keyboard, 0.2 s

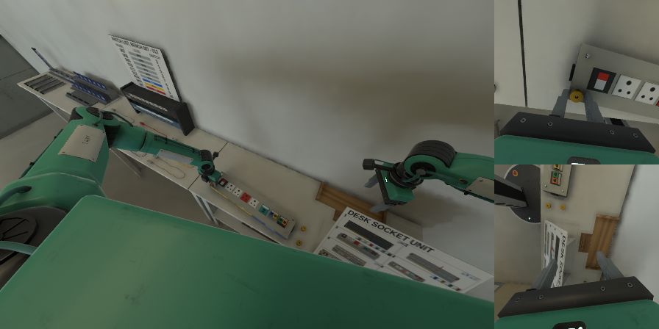R 417 514 225, 0 100 0, 20 0 98, 79. L -190 800 434, 0 100 -1, 86 0 -51, 32. Base. Head 14 55. Camera 856, 0 82 57, 100 0 0

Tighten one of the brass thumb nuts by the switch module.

L> q24
